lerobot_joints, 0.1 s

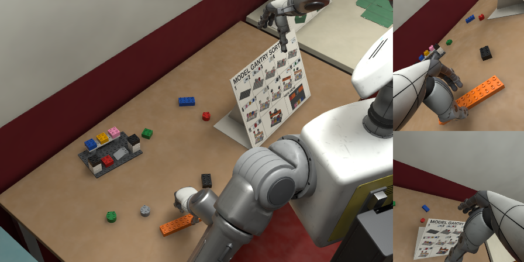R joints 92 50 -58 110 -110 96 -104, 560 -54 500, 0 0 -100, 100 0 0, 104, tips 9 -10 133, 25 112 135, 7 113 135, -11 113 131. L joints -22 44 -42 132 -18 -65 64, 328 271 56, 0 0 -100, -99 -11 0, 45, tips 14 -20 134, 25 -81 135, 7 -81 135, -11 -43 71. Torso joints 930. Base. Camera -386 624 1306, 61 -30 -74, -37 -93 7
{"right_j1.pos": 91.7, "right_j2.pos": 49.6, "right_j3.pos": -57.7, "right_j4.pos": 110.1, "right_j5.pos": -110.4, "right_j6.pos": 96.4, "right_j7.pos": -103.7, "right_grip.pos": 100, "right_thumb_x.pos": 8.8, "right_thumb_y.pos": -9.9, "right_thumb_z.pos": 133.1, "right_index_x.pos": 24.9, "right_index_y.pos": 112.2, "right_index_z.pos": 134.9, "right_middle_x.pos": 6.5, "right_middle_y.pos": 112.7, "right_middle_z.pos": 135.3, "right_ring_x.pos": -11.4, "right_ring_y.pos": 113.1, "right_ring_z.pos": 131.4, "left_j1.pos": -21.8, "left_j2.pos": 43.9, "left_j3.pos": -42.2, "left_j4.pos": 131.8, "left_j5.pos": -18.4, "left_j6.pos": -65.5, "left_j7.pos": 64.3, "left_grip.pos": 43, "left_thumb_x.pos": 13.6, "left_thumb_y.pos": -20.3, "left_thumb_z.pos": 134.4, "left_index_x.pos": 25.2, "left_index_y.pos": -81.4, "left_index_z.pos": 135.4, "left_middle_x.pos": 7.4, "left_middle_y.pos": -81.5, "left_middle_z.pos": 135.5, "left_ring_x.pos": -10.5, "left_ring_y.pos": -43.2, "left_ring_z.pos": 71.3, "t1.pos": 930.2, "forward.pos": 0.0, "left.pos": 0.0, "turn_left.pos": 0.0}

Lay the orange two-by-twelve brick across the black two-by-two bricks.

{"right_j1.pos": 91.6, "right_j2.pos": 49.6, "right_j3.pos": -57.8, "right_j4.pos": 110.1, "right_j5.pos": -110.4, "right_j6.pos": 96.4, "right_j7.pos": -103.7, "right_grip.pos": 100, "right_thumb_x.pos": 8.8, "right_thumb_y.pos": -9.9, "right_thumb_z.pos": 133.1, "right_index_x.pos": 24.9, "right_index_y.pos": 112.2, "right_index_z.pos": 134.9, "right_middle_x.pos": 6.5, "right_middle_y.pos": 112.7, "right_middle_z.pos": 135.4, "right_ring_x.pos": -11.4, "right_ring_y.pos": 113.0, "right_ring_z.pos": 131.4, "left_j1.pos": -21.5, "left_j2.pos": 43.2, "left_j3.pos": -43.1, "left_j4.pos": 127.8, "left_j5.pos": -19.8, "left_j6.pos": -62.4, "left_j7.pos": 65.8, "left_grip.pos": 34, "left_thumb_x.pos": 14.6, "left_thumb_y.pos": -26.3, "left_thumb_z.pos": 134.4, "left_index_x.pos": 25.2, "left_index_y.pos": -76.4, "left_index_z.pos": 135.4, "left_middle_x.pos": 6.4, "left_middle_y.pos": -76.5, "left_middle_z.pos": 135.5, "left_ring_x.pos": -10.6, "left_ring_y.pos": -43.4, "left_ring_z.pos": 71.1, "t1.pos": 930.7, "forward.pos": 0.0, "left.pos": 0.0, "turn_left.pos": 0.0}
